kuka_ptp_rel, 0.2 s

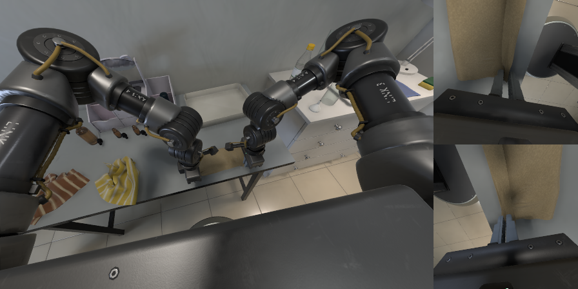R joints 99 24 -120 134 -66 -14 102, 373 -189 18, 4 0 -100, 100 5 4, 5. L joints 100 -3 -116 121 -63 -6 124, 358 29 18, 3 0 -100, -100 -5 -3, 12. Torso joints 628. Base. Head -11 55. Camera 120 -14 562, 56 -11 -82, -19 -98 0

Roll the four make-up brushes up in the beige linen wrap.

R: PTP_REL {A1 -0.04, A2 -0.09, A3 -0.02, A4 0.19, A5 -0.04, A6 -0.17, A7 0.26}
R: GRIP(16.4)
L: PTP_REL {A1 -0.01, A2 -0.12, A3 0.01, A4 0.16, A5 -0.04, A6 -0.12, A7 0.26}
L: GRIP(13.3)
